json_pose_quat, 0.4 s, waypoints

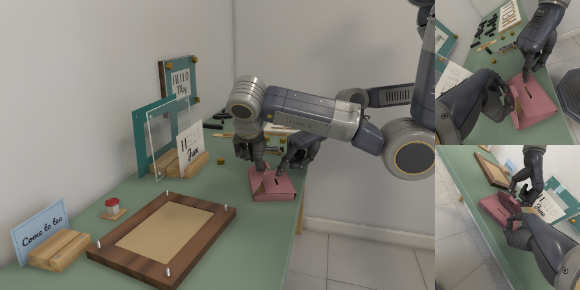R 347 23 833, 16 12 -98, 80 57 20, 0, tips 33 78 95, 29 109 122, 6 40 64, -10 38 58, -22 38 55. L 430 116 872, -11 -3 -99, -35 94 1, 0, tips 18 -37 106, 19 -57 107, 6 -43 73, -10 -40 65, -21 -39 59. Base. Camera 257 795 1201, 36 -86 -35, -93 -37 -4
{"right": {"position": [0.347, 0.023, 0.833], "rotation": [0.045, 0.455, 0.885, 0.091], "gripper": 0.000, "thumb": [0.033, 0.078, 0.095], "index": [0.029, 0.109, 0.122], "middle": [0.006, 0.040, 0.064], "ring": [-0.010, 0.038, 0.058], "little": [-0.022, 0.038, 0.055]}, "left": {"position": [0.430, 0.116, 0.872], "rotation": [0.057, 0.179, -0.982, 0.007], "gripper": 0.000, "thumb": [0.018, -0.037, 0.106], "index": [0.019, -0.057, 0.107], "middle": [0.006, -0.043, 0.073], "ring": [-0.010, -0.040, 0.065], "little": [-0.021, -0.039, 0.059]}, "base": [0.000, 0.000, 0.000]}

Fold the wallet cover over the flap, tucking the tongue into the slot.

{"right": {"position": [0.348, 0.023, 0.831], "rotation": [0.044, 0.455, 0.885, 0.087], "index": [0.028, 0.106, 0.123], "ring": [-0.010, 0.037, 0.059], "little": [-0.022, 0.038, 0.054]}, "left": {"position": [0.414, 0.110, 0.853], "rotation": [0.003, 0.181, -0.984, -0.004], "gripper": 0.002, "thumb": [0.018, -0.035, 0.106], "index": [0.018, -0.060, 0.108], "middle": [0.006, -0.043, 0.074], "ring": [-0.010, -0.040, 0.066], "little": [-0.021, -0.039, 0.060]}}
